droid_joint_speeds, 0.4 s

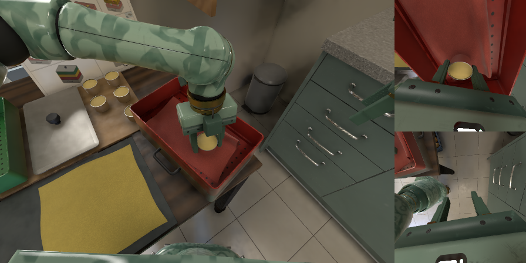R joints 117 77 -86 128 139 -112 44, 414 -307 991, 12 13 -99, 71 -71 -1, 51. L joints 109 13 -100 106 130 -91 137, 393 -13 875, -17 -5 -98, 33 -94 -1, 50. Torso joints 227. Base. Head 2 57. Camera 186 2 1247, 55 2 -84, 4 -100 0

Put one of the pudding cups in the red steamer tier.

[0.00, 0.00, 0.00, 0.00, 0.00, 0.00, 0.00, 0.54, -0.05, 0.00, -0.03, -0.01, -0.07, 0.03, -0.01, 0.62, 0.000, 0.000, 0.000, 0.000, 0.00, 0.00]
